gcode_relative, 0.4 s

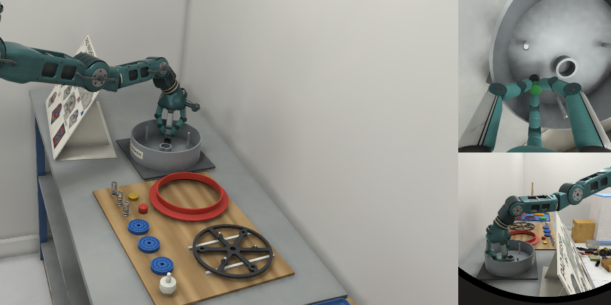R 656 281 57, -2 -1 -100, -99 -12 3, 16, tips 0 -14 151, 15 9 152, -16 9 152. Base. Camera 75 -1301 945, 40 78 -49, 91 -39 13

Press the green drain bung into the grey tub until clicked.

G91 G1 X-0.5 Y-0.3 Z-9.9 A0.0 B0.0 C0.0 S1.2
